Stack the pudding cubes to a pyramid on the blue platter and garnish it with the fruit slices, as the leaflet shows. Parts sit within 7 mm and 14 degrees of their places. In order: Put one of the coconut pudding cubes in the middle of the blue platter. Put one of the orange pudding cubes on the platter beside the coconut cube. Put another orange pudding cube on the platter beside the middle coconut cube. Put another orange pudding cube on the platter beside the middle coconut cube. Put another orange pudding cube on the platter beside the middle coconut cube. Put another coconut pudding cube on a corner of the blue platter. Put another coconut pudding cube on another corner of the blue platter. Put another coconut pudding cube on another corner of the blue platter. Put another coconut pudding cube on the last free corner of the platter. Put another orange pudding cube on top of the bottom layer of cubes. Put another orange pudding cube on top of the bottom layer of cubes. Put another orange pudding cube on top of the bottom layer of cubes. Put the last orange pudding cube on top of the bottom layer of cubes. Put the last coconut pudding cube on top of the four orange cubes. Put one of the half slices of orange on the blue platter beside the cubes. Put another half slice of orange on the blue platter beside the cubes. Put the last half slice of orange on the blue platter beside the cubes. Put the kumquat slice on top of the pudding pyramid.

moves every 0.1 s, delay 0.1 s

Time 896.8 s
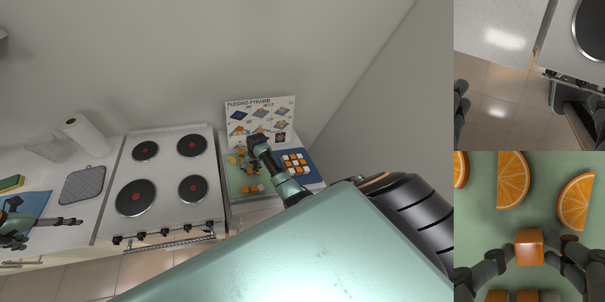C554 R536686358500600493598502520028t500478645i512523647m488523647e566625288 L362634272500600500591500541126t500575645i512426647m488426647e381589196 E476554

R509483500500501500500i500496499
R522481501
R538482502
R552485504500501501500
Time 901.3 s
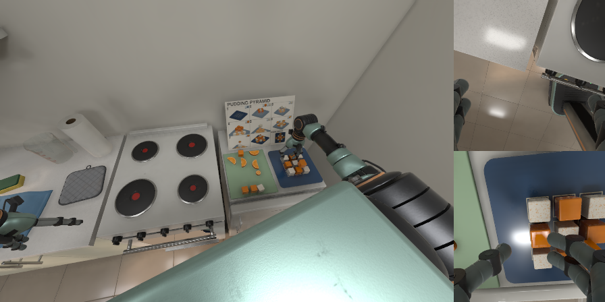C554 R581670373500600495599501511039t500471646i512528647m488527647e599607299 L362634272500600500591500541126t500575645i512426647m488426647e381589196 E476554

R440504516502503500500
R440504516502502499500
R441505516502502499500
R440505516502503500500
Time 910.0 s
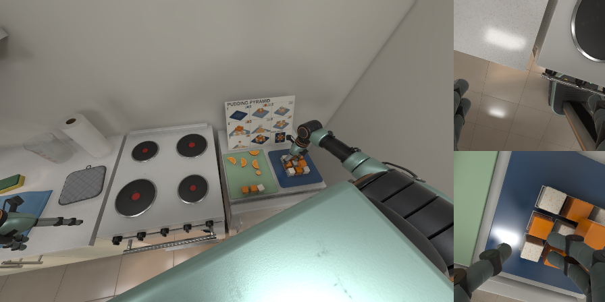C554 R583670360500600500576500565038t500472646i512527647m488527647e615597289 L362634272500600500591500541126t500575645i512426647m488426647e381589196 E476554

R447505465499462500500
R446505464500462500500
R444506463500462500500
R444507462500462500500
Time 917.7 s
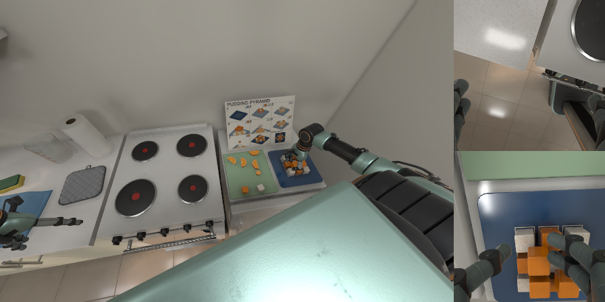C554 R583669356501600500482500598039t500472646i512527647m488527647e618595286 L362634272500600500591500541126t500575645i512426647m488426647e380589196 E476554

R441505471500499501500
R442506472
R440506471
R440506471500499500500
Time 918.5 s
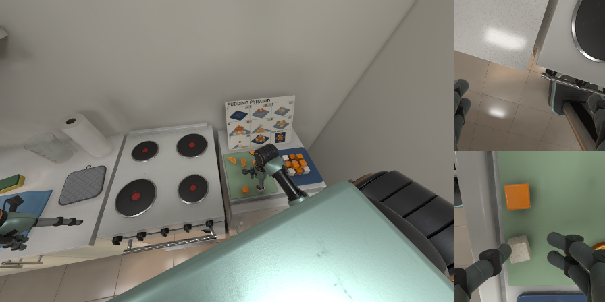C554 R535675333500600500480500598039t500472646i512527647m488527647e568628261 L362634272500600500591500541126t500575645i512426647m488426647e381589196 E476554

R482509490
R493507496
hold
hold
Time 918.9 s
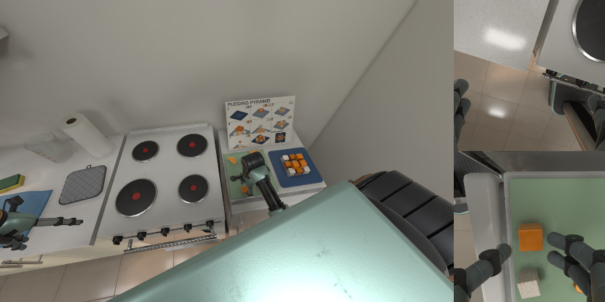C554 R528678330500600500479500598039t500472646i512527647m488527647e561629258 L362634272500600500591500541126t500575645i512426647m488426647e381589196 E476554

hold
hold
hold
hold
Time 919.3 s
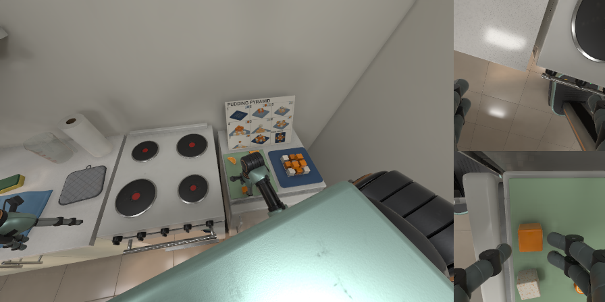C554 R528678329500600500479500598039t500472646i512527647m488527647e561629257 L362634272500600500591500541126t500575645i512426647m488426647e381589196 E476554

R502500500
hold
hold
R502499499
hold
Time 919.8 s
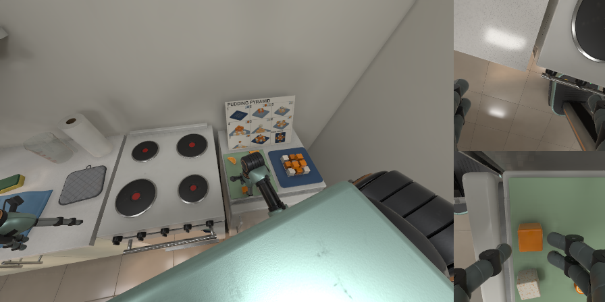C554 R528678330500600500479500598039t500472646i512527647m488527647e561629257 L362634272500600500591500541126t500575645i512426647m488426647e381589196 E476554

R501504499
R501512500
R501516500
R501515500
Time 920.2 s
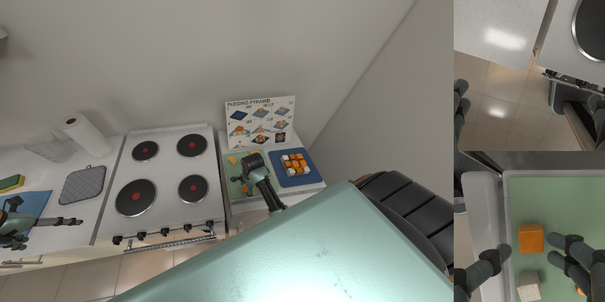C554 R528681330500600500479500598039t500472646i512527647m488527647e561629257 L362634272500600500591500541126t500575645i512426647m488426647e381589196 E476554

R501510499
hold
hold
R501499500
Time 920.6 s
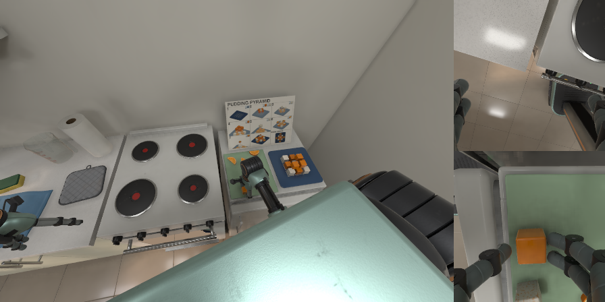C554 R528685329500600500479500598039t500472646i512527647m488527647e561628257 L362634272500600500591500541126t500575645i512426647m488426647e381589196 E476554

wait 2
Rt500504500i500496500m500496500
Rt500505500i500495500m500495500
Rt500505500i500495500m500495500
Rt500505500i500495500m500495500
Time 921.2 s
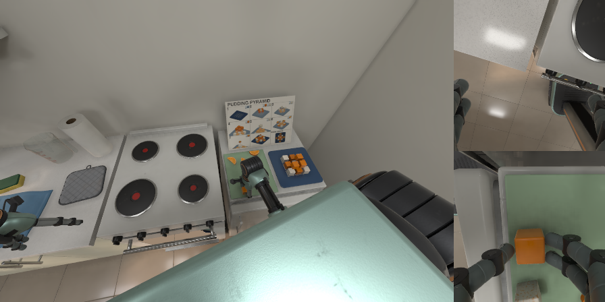C554 R528685329500600500479500598031t500476646i512523647m488524647e561629257 L362634272500600500591500541126t500575645i512426647m488426647e381589196 E476554

Rt500501500i500498500m500495500
Rt500503499i500498499m500498499
R501498499i500498499
R501491500t500505498i500497499m500497499
R504483502t500505499
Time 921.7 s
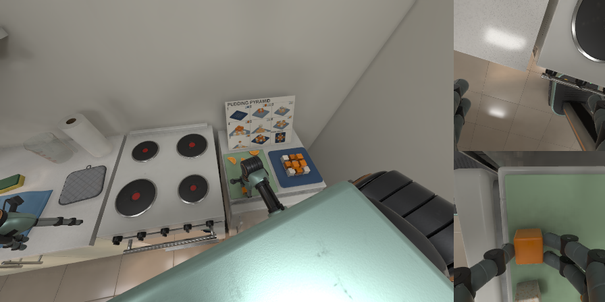C554 R528684329500600500479500598028t500477646i512522646m488522646e561629257 L362634272500600500591500541126t500575645i512426647m488426647e381589196 E476554

R515476509t500504499
R527473517
R539477526499501500500
R546483531
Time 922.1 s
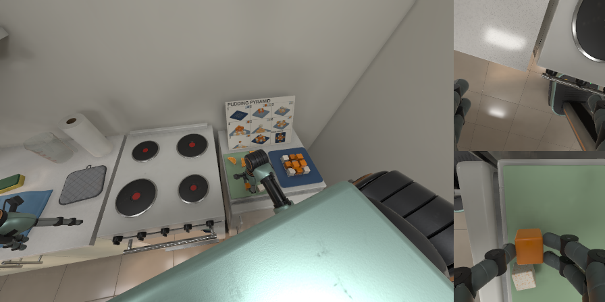C554 R535675335500600500479500598027t500478645i512522646m488522647e575627267 L362635272500600500591500541126t500575645i512426647m488426647e381589196 E476554

R549488533500501500500
R550490532500501500500
R549491531500502501500
R548491531
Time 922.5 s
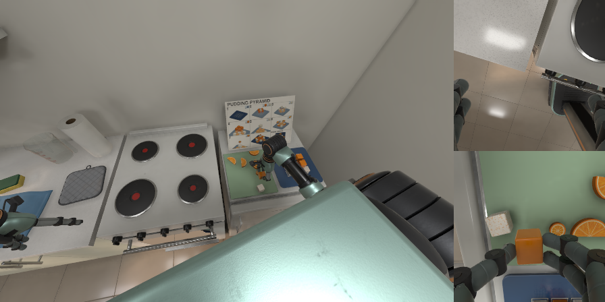C554 R554670348501600499481501598026t500478645i512522646m488522647e598615281 L362634272500600500591500541126t500575645i512426647m488426647e380589196 E476554

R548492532
R549492533501501500500
R549492532
R549492532
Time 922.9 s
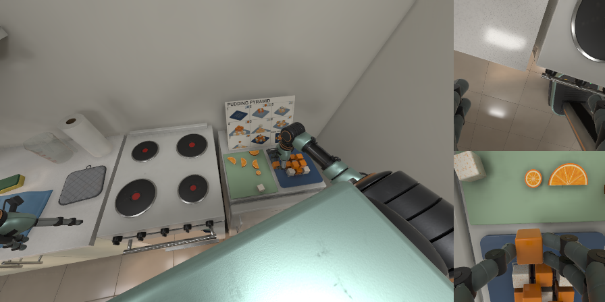C554 R574667362500600500483500599026t500478645i512522646m488521647e610601291 L362634272500600500591500541126t500575645i512426647m488426647e381589196 E476554

R546494530500501500500
R543496529
R532500521
R520504512
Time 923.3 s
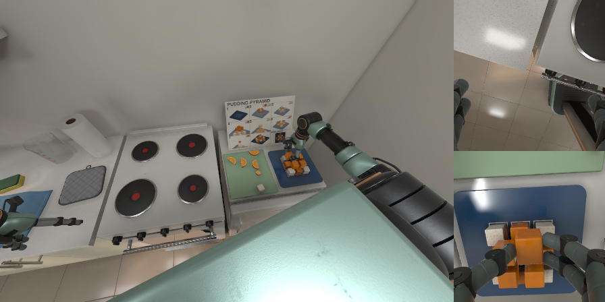C554 R593665374499600499484500599026t500478645i512522646m488521647e611596298 L362634272500600500591500541126t500575645i512426647m488426647e380589196 E476554

R510503505
hold
hold
hold
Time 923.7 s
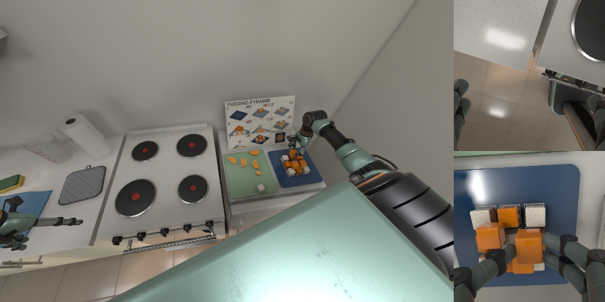C554 R596666377499600500484500599026t500478645i512522646m488521647e610597299 L362634272500600500591500541126t500575645i512426647m488426647e380589196 E476554

hold
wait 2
R499499499
hold
hold
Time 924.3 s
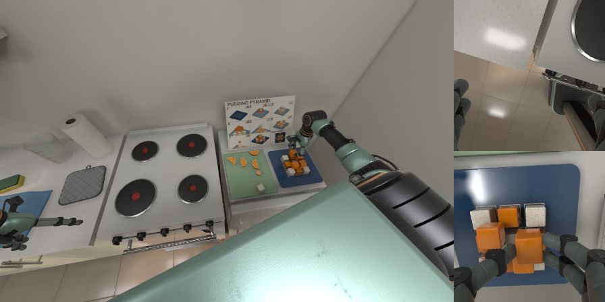C554 R596667377500600500484500599026t500478645i512522646m488521647e610597299 L362634272500600500591500541126t500575645i512426647m488426647e380589196 E476554

hold
R501507497500501499500
R502515495
R502519496
R501517498
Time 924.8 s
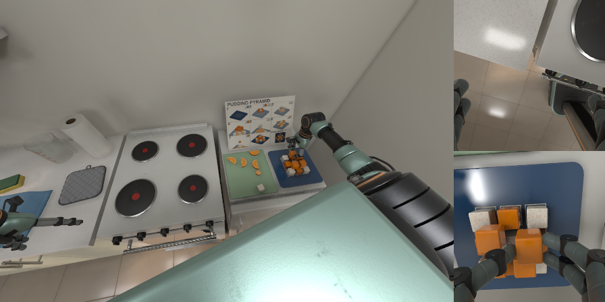C554 R597671376501600500485500599026t500478645i512522646m488521647e608599298 L362634272500600500591500541126t500575645i512426647m488426647e381589196 E476554

R500513499
R501508499
R500503499
hold
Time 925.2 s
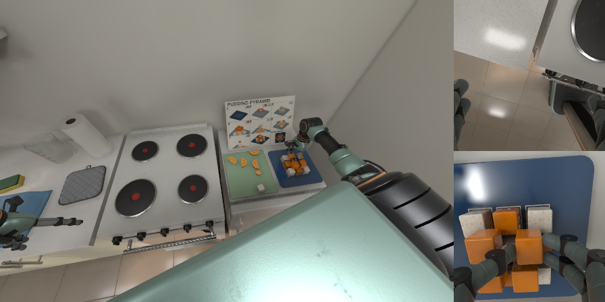C554 R597676376501600500485500599026t500478645i512521646m488521647e606601298 L362634272500600500591500541126t500575645i512426647m488426647e381589196 E476554

R500499499
hold
Rt500502500
R501500499t500501500i500499500m500499500
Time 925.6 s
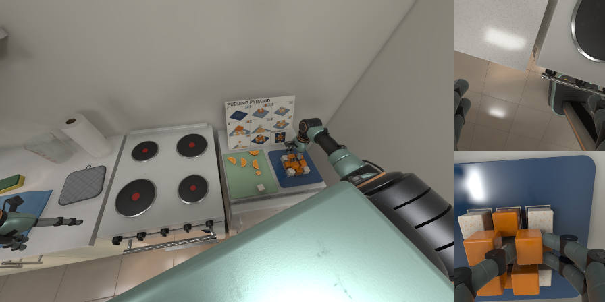C554 R597676376501600500485500599026t500478645i512521646m488521647e605602298 L362634272500600500591500541126t500575645i512426647m488426647e381589196 E476554

Rt500499500i500501500m500501500
Rt500498500i500503500m500503500
R501498499499500500500t500496500i500504500m500504500
R501496501494500499500i500504500m500504500
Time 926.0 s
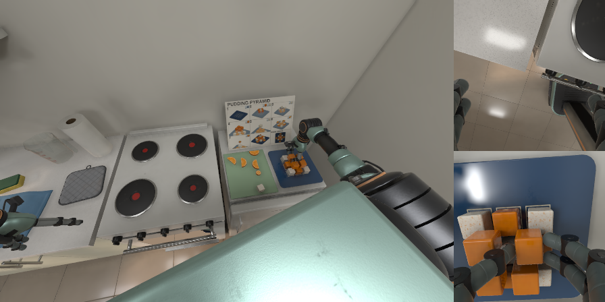C554 R597676376501600499485501599031t500476646i512524646m488524647e605602299 L362634272500600500591500541126t500575645i512426647m488426647e381589196 E476554

R501495502488500498500i500502500
R499494502485500498500
R498494501485500498500t500499500
R499495499490500498500
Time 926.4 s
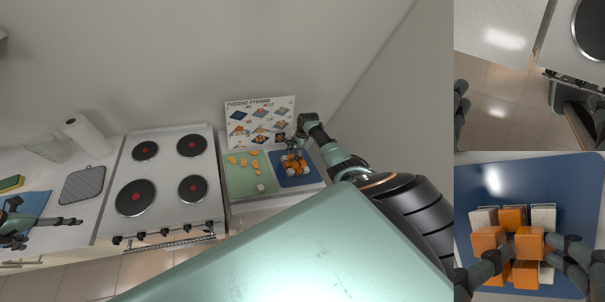C554 R597674376503598481485520597035t500473646i512526646m488526647e595602309 L362634272500600500591500541126t500575645i512426647m488426647e381589196 E476554

R500497496t500499500i500501500
R502498493
R502499492
R502499493
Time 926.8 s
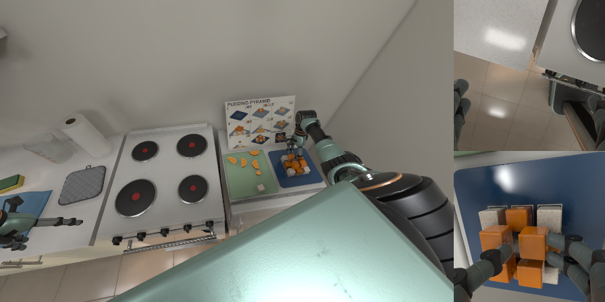C554 R597674374504597477485523596037t500473646i512527646m488527647e594602309 L362634272500600500591500541126t500575645i512426647m488426647e380588196 E476554

R501499496
hold
hold
hold
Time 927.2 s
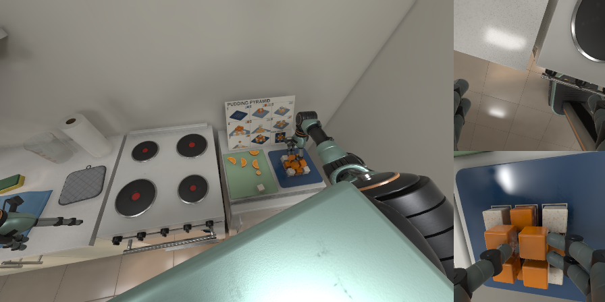C554 R597674374504597477485523596037t500473646i512527646m488527647e595603308 L362634272500600500591500541126t500575645i512426647m488426647e381589196 E476554

hold
hold
hold
R499491499t500499500i500501500m500501500
R496484498501499500500
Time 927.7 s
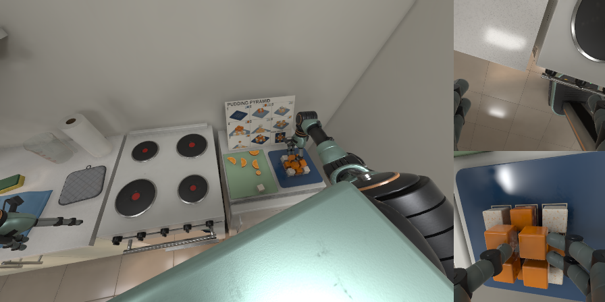C554 R597673374504597477485523596037t500473646i512527646m488527647e596602308 L362634272500600500591500541126t500575645i512426647m488426647e381589196 E476554

R486484489502498501500
R474490475503497502500
R462497464505495502500
R453503458506493503500
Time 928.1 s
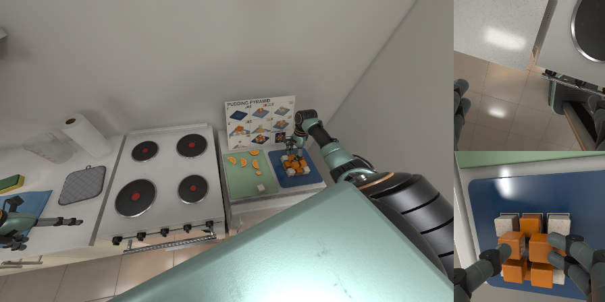C554 R590668368504598481481519596039t500472646i512528646m488527647e603603298 L362634272500600500591500541126t500575645i512426647m488426647e381588195 E476554

R449506455506492503500
R448508454506492503500
R450509456506493503500
R450510456506493503500
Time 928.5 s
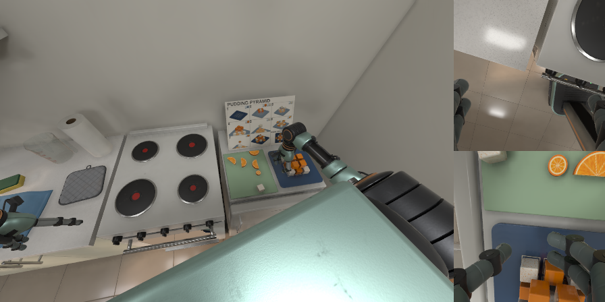C554 R569671350503600491470509595039t500472646i512528646m488527647e604610283 L362634272500600500591500541126t500575645i512426647m488426647e381589196 E476554

R454510460506493502500
R461511464505494502500
R473511475503496501500
R484510485
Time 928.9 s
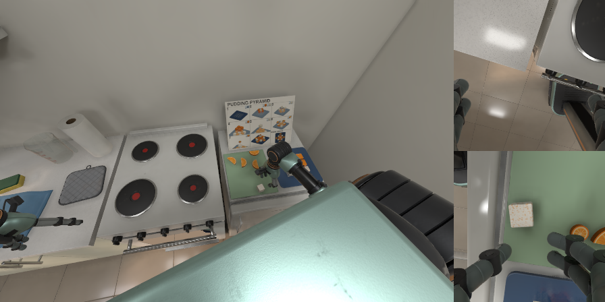C554 R551676335500600499461501592039t500472646i512528646m488527647e593620267 L362634272500600500591500541126t500575645i512426647m488426647e381589196 E476554

R494506494
R499503498
hold
hold
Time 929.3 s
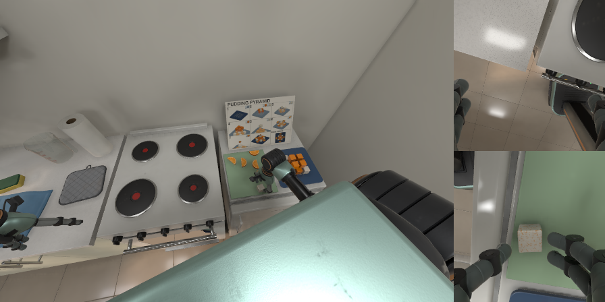C554 R548678332500600499461501592039t500472646i512528646m488527647e589622264 L362634272500600500591500541126t500575645i512426647m488426647e381589196 E476554

hold
hold
R501508499501500500500
R502517499
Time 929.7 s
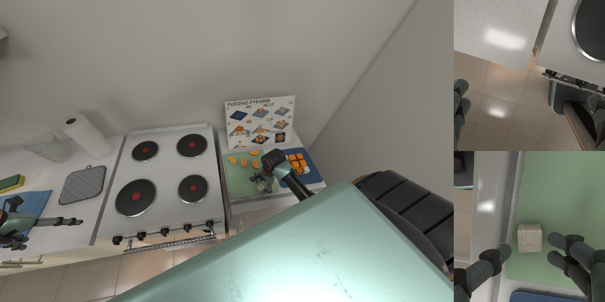C554 R548678332500600500461501592039t500472646i512528646m488527647e589622264 L362634272500600500591500541126t500575645i512426647m488426647e381589196 E476554

R502519499500501500500
R501514499
R500508500
hold
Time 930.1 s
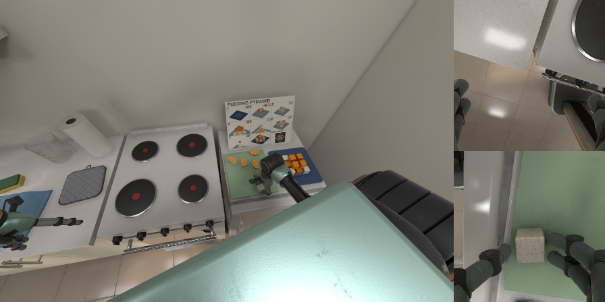C554 R548685332500600500462500592039t500472646i512528646m488527647e587623263 L362634272500600500591500541126t500575645i512426647m488426647e381589196 E476554

hold
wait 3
R502499500
hold
hold
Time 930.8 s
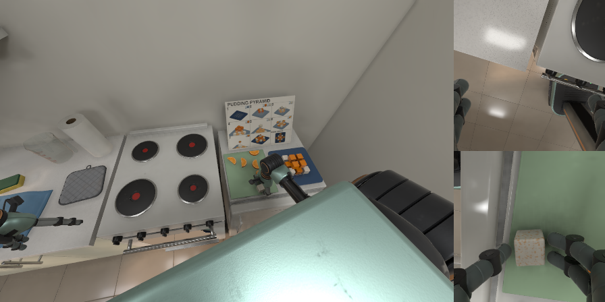C554 R548685333500600500461500592039t500472646i512528646m488527647e587623263 L362634272500600500591500541126t500575645i512426647m488426647e381589196 E476554

hold
Rt500505500i500495500m500495500
hold
Rt500505500i500495500m500495500
Rt500505500i500495500m500495500
